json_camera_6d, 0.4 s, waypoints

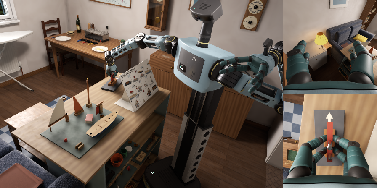R -252 -168 1758, 5 62 78, 95 21 -23, 5, tips 19 -11 130, 19 11 131, -19 10 131, -19 -11 130. L 323 -61 664, -89 42 -18, -40 -54 74, 112, tips 19 66 131, 19 -66 131, -19 -66 131, -19 66 131. Base. Camera 924, 8 -84 -54
{"right": {"position": [-0.252, -0.168, 1.758], "rotation": [0.302, -0.756, 0.581, 0.952, 0.207, -0.226], "gripper": 0.005, "thumb": [0.019, -0.011, 0.130], "index": [0.019, 0.011, 0.131], "middle": [-0.019, 0.010, 0.131], "ring": [-0.019, -0.011, 0.130]}, "left": {"position": [0.323, -0.061, 0.664], "rotation": [-0.208, -0.731, -0.649, -0.403, -0.540, 0.738], "gripper": 0.112, "thumb": [0.019, 0.066, 0.131], "index": [0.019, -0.066, 0.131], "middle": [-0.019, -0.066, 0.131], "ring": [-0.019, 0.066, 0.131]}, "base": [0.000, 0.000, 0.000]}

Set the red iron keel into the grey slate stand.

{"right": {"position": [-0.254, -0.164, 1.751], "rotation": [0.313, -0.755, 0.576, 0.948, 0.215, -0.233], "gripper": 0.000, "thumb": [0.019, 0.009, 0.120], "index": [0.019, -0.022, 0.108], "middle": [-0.019, -0.021, 0.110], "ring": [-0.019, 0.019, 0.111]}, "left": {"position": [0.323, -0.061, 0.664], "rotation": [-0.207, -0.731, -0.650, -0.403, -0.541, 0.738], "gripper": 0.112, "thumb": [0.019, 0.066, 0.131], "index": [0.019, -0.066, 0.131], "middle": [-0.019, -0.066, 0.131], "ring": [-0.019, 0.066, 0.131]}, "base": [0.000, 0.000, 0.000]}
